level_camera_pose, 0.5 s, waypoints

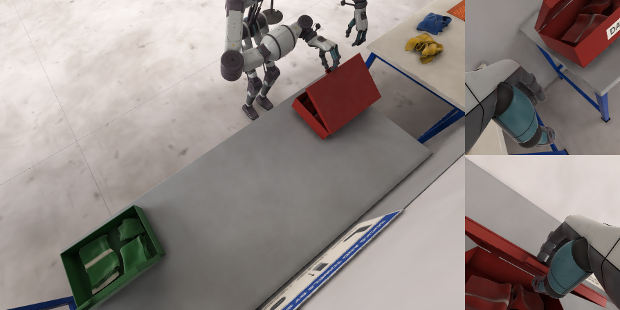R 462 907 938, 34 82 -47, 48 -58 -66, 30, tips 22 32 153, 30 83 154, 6 83 155. L 677 996 1246, -3 99 10, -40 -10 91, 55, tips 21 -20 153, 30 -96 154, 6 -96 154. Base. Camera 1988, -6 90 42, 100 7 0
R616727485534582453548442434030t500500500i500500500m500500500 L669749561497599510460490591055t500500500i500500500m500500500 B500500500

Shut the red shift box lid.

R616728483533582454548443433037t499500500i500513502m500501500 L669749561497599510460490591056
